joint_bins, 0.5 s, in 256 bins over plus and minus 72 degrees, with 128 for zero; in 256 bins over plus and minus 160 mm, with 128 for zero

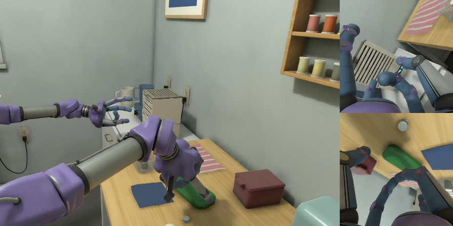R joints -2 46 99 62 -65 -51, 628 -491 107, 62 5 -78, 18 96 20, 180, tips 0 -90 179, 7 0 167, 0 109 179, -7 0 167. L joints 20 -3 64 92 -49 5, 781 49 108, 72 -68 -17, -70 -70 -16, 90, tips 0 12 179, 115 0 177, 0 -98 179, 26 0 113. Camera 71 -906 576, 69 64 -34, 69 -72 6

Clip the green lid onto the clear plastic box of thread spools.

161 105 99 133 78 122 235 128 128 128 128 128 128 128 128 128 128 128 128 131 124 125 130 88 146 118 128 128 128 128 128 128 128 128 128 128 128 128
